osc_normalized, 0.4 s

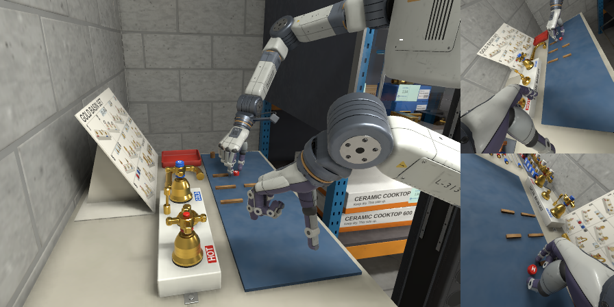R 469 -285 27, 0 0 -100, 71 71 0, 21, tips 15 22 125, 15 72 125, 6 43 74, -10 40 66, -22 39 60. L 497 186 127, 0 0 -100, -50 87 0, 96, tips 15 13 123, 24 -106 124, 6 -106 125, -10 -40 66, -21 -39 60. Base. Camera 680 586 416, -20 -92 -35, -98 21 2

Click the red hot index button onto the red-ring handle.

[0.002, -0.001, -0.026, 0.000, 0.000, 0.000, 1.00, -0.001, 0.036, 0.000, 0.002, -0.031, 0.001, 0.000, 0.000, 0.000, 0.000, 0.000, 0.000, 0.000, 0.000, 0.000, 0.000, 0.000, 0.000, 0.000, 0.000, 0.000, -1.00, 0.000, 0.000, 0.000, 0.000, 0.000, 0.000, 0.000, 0.000, 0.000, 0.000, 0.000, 0.000, 0.000, 0.000, 0.000, 0.000, 0.000, 0.000]
